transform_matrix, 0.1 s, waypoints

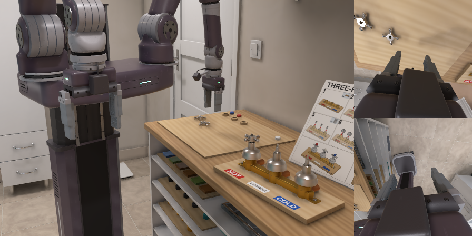R 358 -206 260, 0 0 -100, 0 -100 0, 94. L 22 487 116, 1 -2 -100, 98 -22 1, 62. Base. Camera 1013 -526 491, -74 61 -29, 64 77 -1
right matrix: 1.000 0.000 -0.002 0.358 0.000 -1.000 0.000 -0.206 -0.002 0.000 -1.000 0.260; gripper: 0.094
left matrix: 0.218 0.976 0.009 0.022 0.976 -0.217 -0.016 0.487 -0.013 0.013 -1.000 0.116; gripper: 0.062
base: 0.000 0.000 0.000

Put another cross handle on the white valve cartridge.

right matrix: 1.000 0.000 -0.001 0.358 0.000 -1.000 -0.001 -0.206 -0.001 0.001 -1.000 0.260
left matrix: 0.239 0.971 -0.005 -0.005 0.971 -0.239 -0.009 0.501 -0.010 -0.003 -1.000 0.109
base: 0.001 0.000 0.000
